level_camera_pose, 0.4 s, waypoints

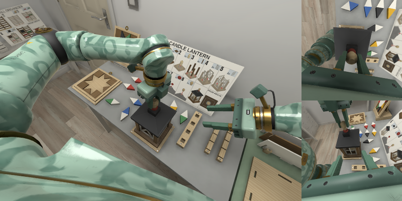R 198 372 203, -74 57 36, 44 1 90, 58. L 12 390 273, 0 100 0, 71 0 70, 30. Base. Head 21 54. Camera 1447, 0 81 59, 100 0 0
R549593301426557536544501590058 L503598318500600500571500570030 B500500500 E500500

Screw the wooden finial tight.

L503598319500600500600500490025 B500500501
